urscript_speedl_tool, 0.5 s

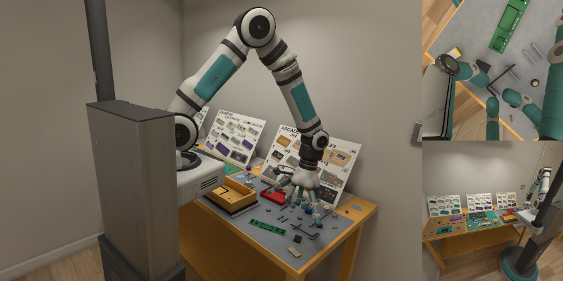R 309 504 778, -15 98 -10, 85 18 49, 26, tips 0 -21 133, 110 -35 132, 12 17 133, -12 17 133, -112 -36 130. Base. Camera 1465, 0 31 95, 100 -1 0

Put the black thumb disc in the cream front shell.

speedl(in_tool([-0.008, 0.044, 0.001, -0.06, 0.04, 1.22]), a=5)
rq_move(213)
set_thumb([0.000, 0.000, 0.000])
set_index([0.000, 0.000, 0.000])
set_middle([0.000, 0.000, 0.000])
set_ring([0.000, 0.000, 0.000])
set_little([0.000, 0.000, 0.000])
set_base([0.000, 0.000, 0.000])
